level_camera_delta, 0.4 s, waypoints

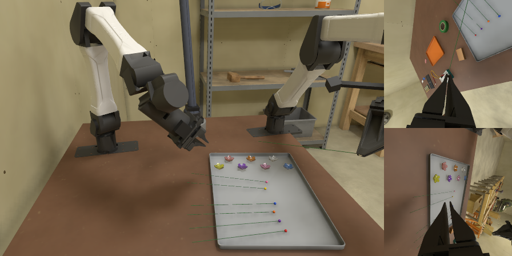R 28 336 616, 72 68 9, 64 -71 28, 9. L 294 238 406, -46 70 -54, 58 70 41, 4. Camera 449, 0 43 90, 100 0 0

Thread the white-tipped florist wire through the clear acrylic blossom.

R499500499500500500500 L502474492477516495496
